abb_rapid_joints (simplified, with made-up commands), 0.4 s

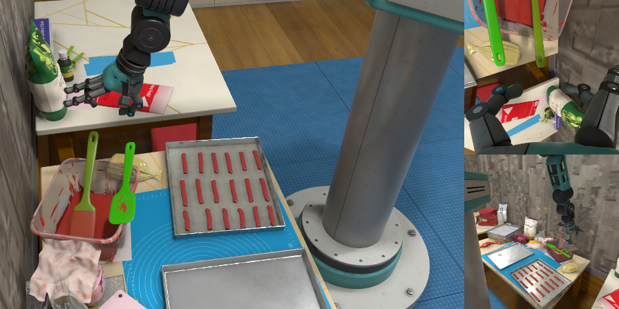R joints 53 90 72 5 -8 -4, 374 -503 208, 20 -39 -90, 61 -67 43, 46, tips 0 -31 108, 19 84 110, 0 30 109, -19 84 110. Camera 1035 122 898, -67 -33 -67, -49 87 6
MoveAbsJ [52.6,90.1,72.1,4.7,-8.0,-4.0], v10, fine, tool0;
g_MoveTo 45.6;
Set_thumb [0.0,-30.8,107.8];
Set_index [19.3,84.3,110.2];
Set_middle [0.0,29.6,109.1];
Set_ring [-19.3,84.3,110.2];

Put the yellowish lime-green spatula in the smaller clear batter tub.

MoveAbsJ [53.6,82.4,83.2,2.5,-8.4,-4.9], v150, fine, tool0;
g_MoveTo 46.3;
Set_thumb [0.0,-31.2,107.9];
Set_index [19.3,87.1,107.4];
Set_middle [0.0,29.9,109.1];
Set_ring [-19.3,87.1,107.4];
